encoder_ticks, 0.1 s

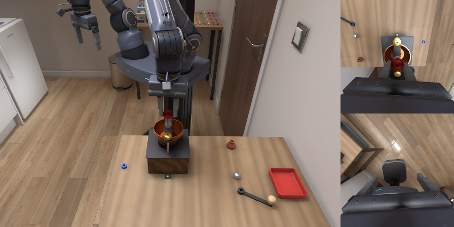R joints -4 17 33 106 -26 73 47, 367 -88 1129, 0 0 -100, 0 -100 0, 110. L joints -28 45 -79 91 32 65 160, 449 400 1044, 0 0 -100, 52 -86 0, 34. Torso joints 584. Base. Camera 924 778 1500, -63 -49 -61, -61 79 0
2007,2244,2418,3255,1747,2884,2580,110,1728,2556,1150,3089,2408,2786,3868,34,584,0,0,2048

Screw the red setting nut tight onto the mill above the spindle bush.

2007,2244,2418,3255,1747,2884,2580,110,1733,2559,1155,3092,2412,2779,3865,25,584,0,0,2048
